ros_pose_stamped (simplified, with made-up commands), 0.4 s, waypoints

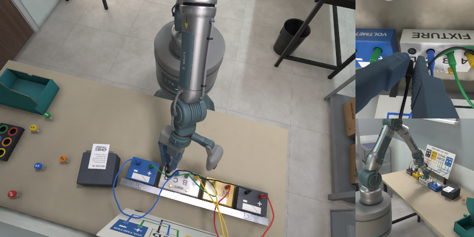R 564 192 93, 43 3 -90, 7 100 7, 10. Base. Camera 712 258 830, -39 -16 -91, -45 89 4
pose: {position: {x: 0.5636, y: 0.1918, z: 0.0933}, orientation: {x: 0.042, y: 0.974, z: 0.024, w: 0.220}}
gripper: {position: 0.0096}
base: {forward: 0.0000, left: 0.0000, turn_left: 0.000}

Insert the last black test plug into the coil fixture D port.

pose: {position: {x: 0.5644, y: 0.1918, z: 0.0843}, orientation: {x: 0.043, y: 0.975, z: 0.026, w: 0.216}}
gripper: {position: 0.0069}
base: {forward: 0.0000, left: 0.0001, turn_left: 0.000}
